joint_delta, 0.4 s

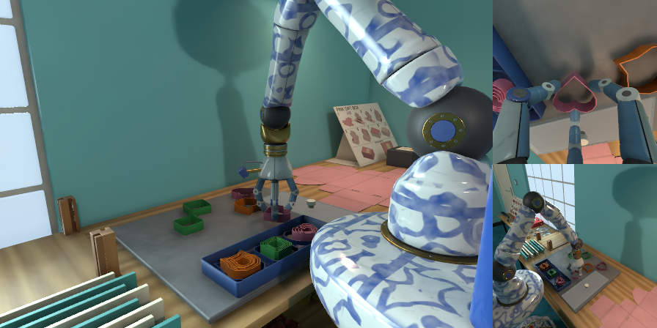R joints -12 35 -21 118 23 32 20, 463 -34 42, 0 0 -100, 71 -71 -1, 49, tips 0 -33 146, 28 16 146, -28 16 146. Torso joints 515. Base. Camera -122 499 354, 78 -59 -23, -61 -79 -3

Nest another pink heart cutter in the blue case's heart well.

R502419511539429526394485t500506498i492496497m508495497 B500500500
